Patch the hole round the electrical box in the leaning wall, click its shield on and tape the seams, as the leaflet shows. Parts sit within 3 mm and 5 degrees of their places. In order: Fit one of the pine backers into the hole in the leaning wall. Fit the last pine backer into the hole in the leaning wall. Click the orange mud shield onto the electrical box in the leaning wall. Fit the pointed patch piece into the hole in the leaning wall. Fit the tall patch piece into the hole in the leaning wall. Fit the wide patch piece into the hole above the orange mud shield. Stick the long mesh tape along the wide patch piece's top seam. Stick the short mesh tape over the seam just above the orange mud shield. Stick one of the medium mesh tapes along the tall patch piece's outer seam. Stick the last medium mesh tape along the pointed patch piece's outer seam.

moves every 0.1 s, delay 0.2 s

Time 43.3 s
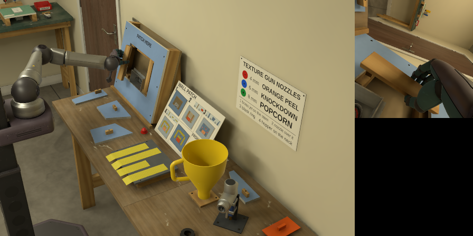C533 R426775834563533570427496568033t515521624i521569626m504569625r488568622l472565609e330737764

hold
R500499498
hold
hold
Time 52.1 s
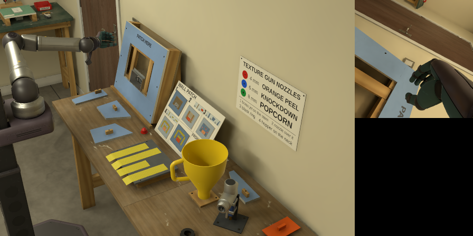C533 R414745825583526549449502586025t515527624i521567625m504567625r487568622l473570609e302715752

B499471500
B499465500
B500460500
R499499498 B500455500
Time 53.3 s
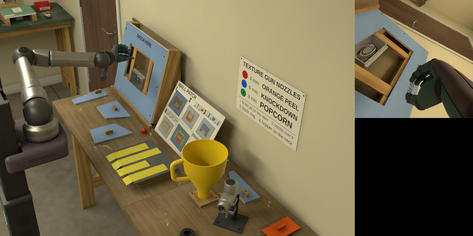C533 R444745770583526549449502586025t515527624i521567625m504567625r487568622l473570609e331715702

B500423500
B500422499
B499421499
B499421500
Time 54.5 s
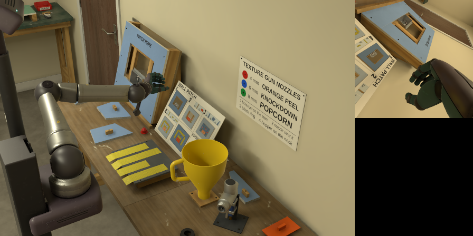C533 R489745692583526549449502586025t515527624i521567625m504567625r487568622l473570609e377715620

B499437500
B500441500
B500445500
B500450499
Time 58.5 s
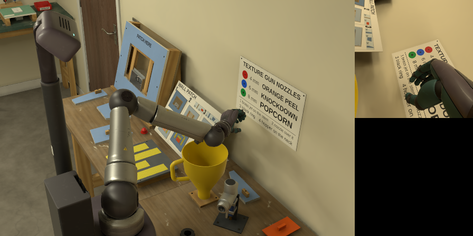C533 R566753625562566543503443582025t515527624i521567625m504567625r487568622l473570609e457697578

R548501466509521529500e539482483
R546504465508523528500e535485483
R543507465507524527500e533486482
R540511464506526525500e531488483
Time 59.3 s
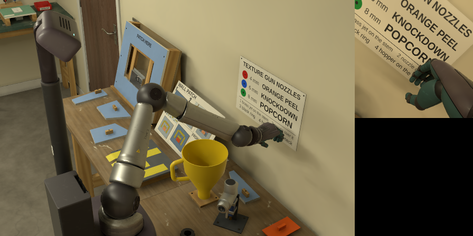C533 R595761601532589532577456547025t515527624i521567625m504567625r487568622l473570609e480687567

R520533458504533517500
R515538458504533514500
R510542459504534513500
R505546460504534511500
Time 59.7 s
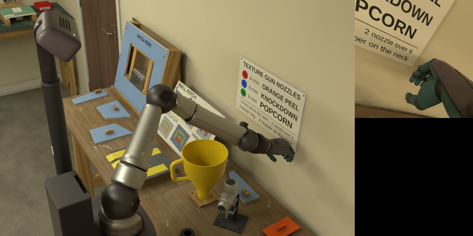C533 R601770590525593527594470517025t515527624i521567625m504567625r487568622l473570609e488685562

R502549462504534510500
R498552463504534508500
R496555465504535508500e526520499
R495557468503536508500e528524500
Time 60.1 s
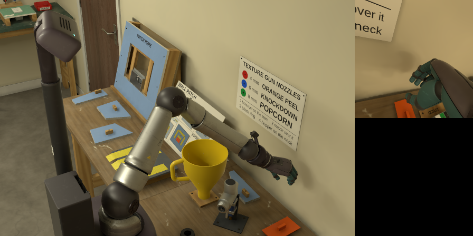C533 R603786578524595522596481479025t515527624i521567625m504567625r487568622l473570609e496686558

R496556471503536508500e532527497
R497554476503535508500
R498552480503534508500
R500546486503531509500
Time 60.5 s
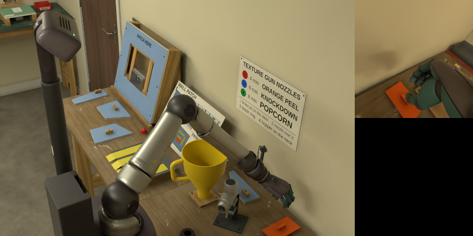C533 R601804568523596517581490443025t515527624i521567625m504567625r487568622l473570609e505695558

R501538491502528508500
R502527495501521507500
R501518497501514505500
R501509498
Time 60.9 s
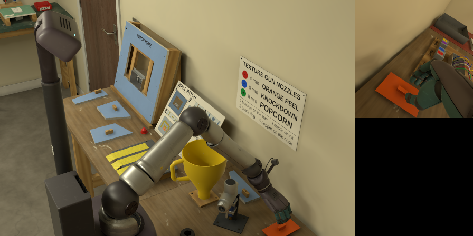C533 R602818564519597512559498419025t515527624i521567625m504567625r487568622l473570609e514706557

hold
R500500499500501500500
hold
hold
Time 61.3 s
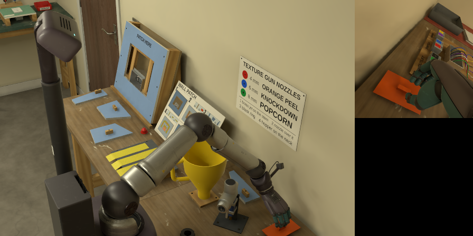C533 R602820564517598512554500416025t515527624i521567625m504567625r487568622l473570609e517709556

hold
hold
R504505499
R508512499
R511519500500499500500
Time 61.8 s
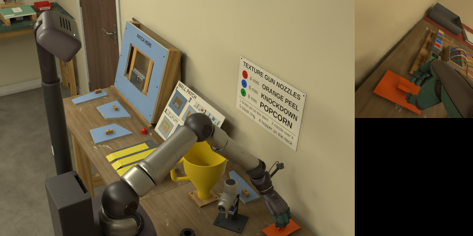C533 R602821564518598511553500416025t515527624i521567625m504567625r487568622l473570609e517709556

R510521500
R508520501
R505518501
R503514501
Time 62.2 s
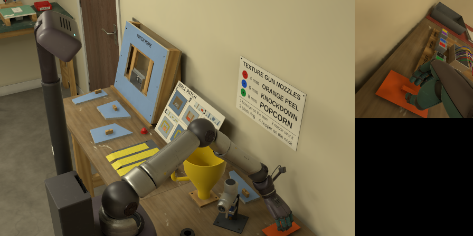C533 R606827565517598511554500416025t515527624i521567625m504567625r487568622l473570609e520716556

R501510500
hold
hold
hold
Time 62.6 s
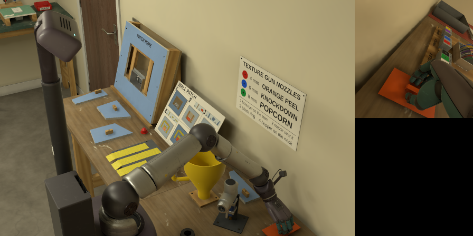C533 R607831565518598511554500416025t515527624i521567625m504567625r487568622l473570609e521720557

Rt500505500i500495500m500495500r500495500l500495500
hold
Rt500505500i500495500m500495500r500495500l500495500
Rt500499500i500495500m500495500r500495500l500495500
Rt500499500i500495500m500495500r500495500l500495500
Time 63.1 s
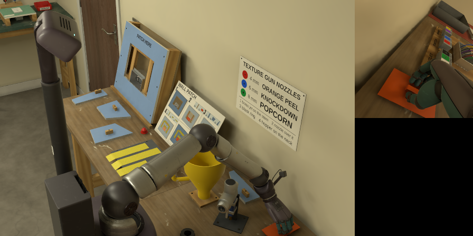C533 R607831565518598511554500416018t515530625i521563625m504563625r487564622l473565609e521720557

Ri500494500m500495500r500495500l500495500
Ri500494500m500495500r500495500l500495500
Ri500494500m500495500r500495500l500495500
Ri500494500m500495500r500495500l500495500
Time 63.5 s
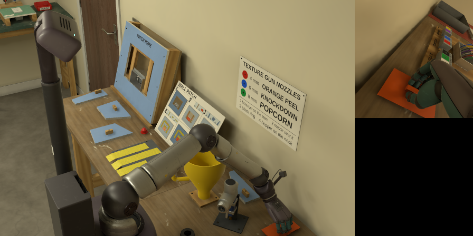C533 R607831565518598511554500416013t515529625i521557626m504558625r487558622l473560609e521720557

Ri500499499m500495500r500495500l500496500
Rt500507499i500496499m500500499r500494500l500494500
Rt501516496i499493497m500500499r500496500
Rt502524492i499489496m500498498r501498499
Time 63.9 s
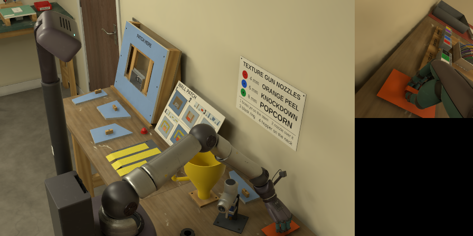C533 R606831565517598511554500416010t515528625i521553626m504553625r487552622l473554609e521720557

Rt502525491i499489495m500496498r501496498
R500497499t502525491i499487495m500495498l500499500
R500490499t502524492r501496498
R500481499
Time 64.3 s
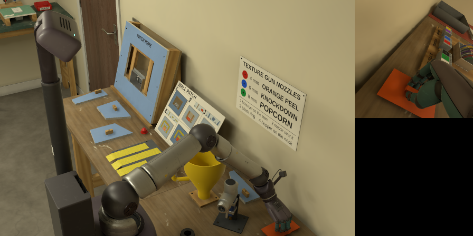C533 R606831565517598511554500416007t515531624i521552626m504553624r487552622l473550609e521720557

R499472499i499485494e498480494
R500471499
R499475498
R500483498
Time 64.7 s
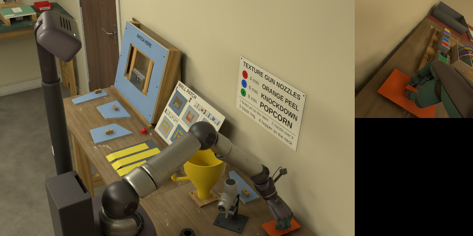C533 R606825565518598511554500416006t516532624i522553626m504553624r488551622l473549609e520714556

hold
hold
hold
hold
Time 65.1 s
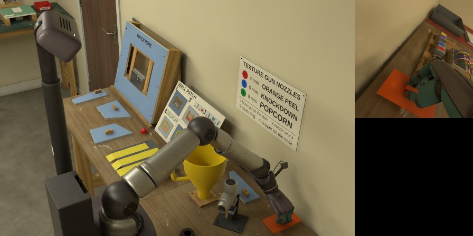C533 R607820565518598511554500416006t516531625i523553626m504553624r488551622l473549609e519711555

R499486495502493497500t500523492r500497499
R499471490505486494500
R497450485508477491500
R494437484510472490500
R491426485512469489500
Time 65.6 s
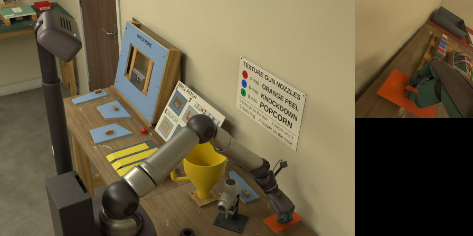C533 R607813563521596517564500423006t516531625i523553626m504553625r487552622l473549609e515702553

R489420489513469489500
R485417494513470489500
R481416499513470489500e464447464
R475418505513471488500
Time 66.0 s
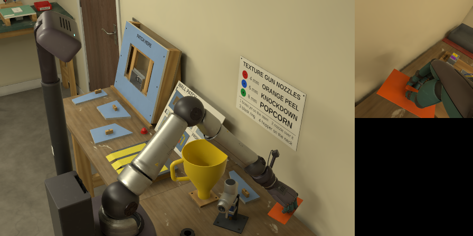C533 R605792560523591535584500446006t516531625i523553626m504553625r487552622l473549609e504682546

R470421511513473487500t499523492i496484493r501496498
R464426519513475484500
R459432526512478482500
R452440534511480480500t501522492i502485494m501495498r500498499
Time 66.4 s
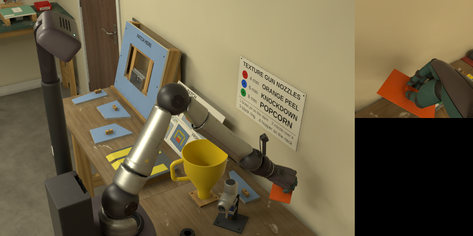C533 R597765563521581554596493474006t515532624i519553626m504553624r488551622l473549609e490668536

R447449541509483478500e454483497
R443460548508486477500e454489505
R440471553506489475500
R439482557504492474500
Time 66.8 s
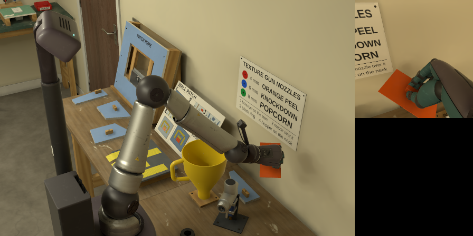C533 R582745575524569568596472494006t515531624i520553626m505553625r487551622l473549609e475661534

R438490559502495473500
R439499561500497473500e458519545
R439505563499499472500
R441510565498500472500
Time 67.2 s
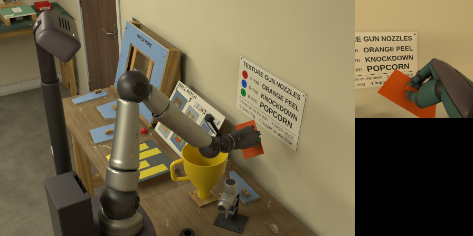C533 R562738594536558573584446501006t515531624i520553626m505553625r487551622l473549609e462663542

R443513568497501472500
R446516569496502472500e448553555
R448518569494502472500e449559550
R451518571494502471500
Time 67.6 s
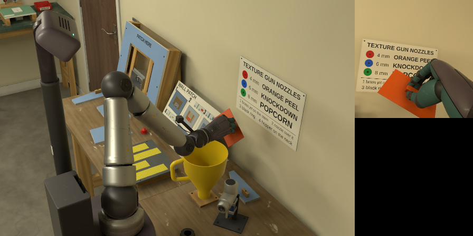C533 R544741616552546572564423503006t515531624i520553626m505553625r487551622l473549609e446675560

R455517572493501471500
R463514570494501472500
R471510564494500475500
R480506550495499481500e489542519
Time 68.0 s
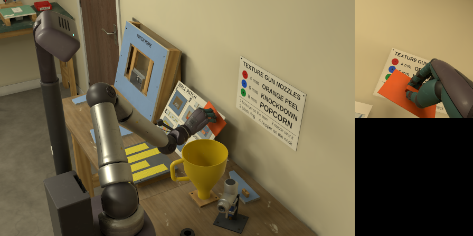C533 R528747643568530567532406510006t515531624i520553626m505553625r487551622l473549609e433695574

R487502535496499486500
R493500518
hold
hold
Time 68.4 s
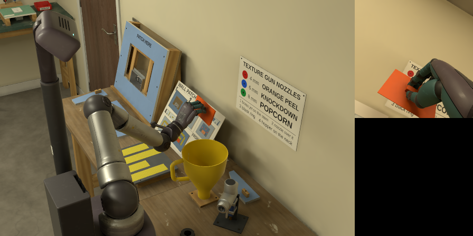C533 R523748657572521566514402515006t515531624i520553626m505553625r487551622l473549609e430706579

hold
hold
B495501500
B483502500
R498498498 B467504500
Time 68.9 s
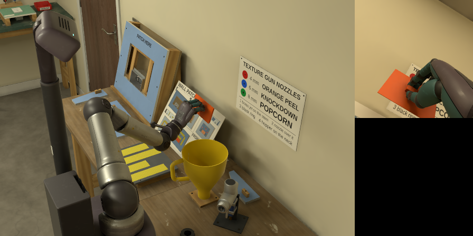C533 R523748658572520566514402515006t515531624i520553626m505553625r487551622l473549609e430707579

B456506500
B454506501
B464505501
B481502500
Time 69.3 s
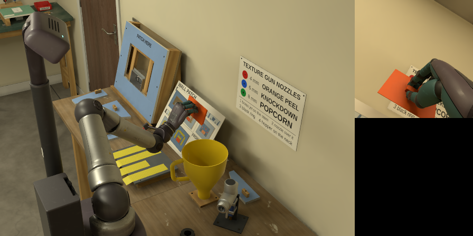C533 R507748651572520567513402515006t515531624i520553626m505553625r487551622l473549609e415707573

B496502499
B503506500
B503512500
B501518500
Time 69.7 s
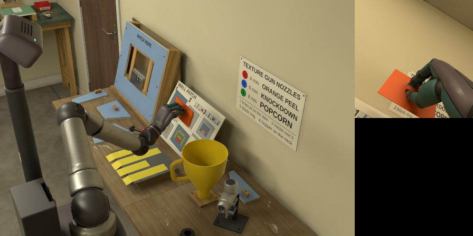C533 R503748650572520566514402515006t515531624i520553626m505553625r487551622l473549609e410707572

B499524500
B499529501
B499534500
B500539500
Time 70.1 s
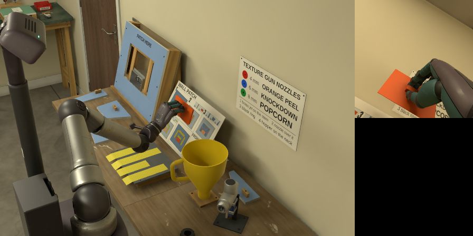C533 R499748657572520567514402515006t515531624i520553626m505553625r487551622l473549609e406707580

B500544500
B500548501
B500551500
B500555500
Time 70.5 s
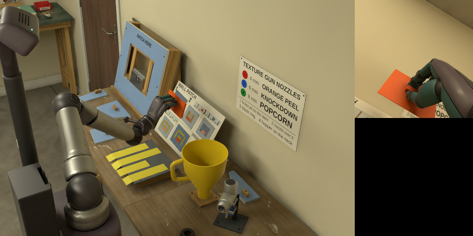C533 R491748671572520567514402515006t515531624i520553626m505553625r487551622l473549609e397707595

B500558500
B500562500
B500564500
B500566500
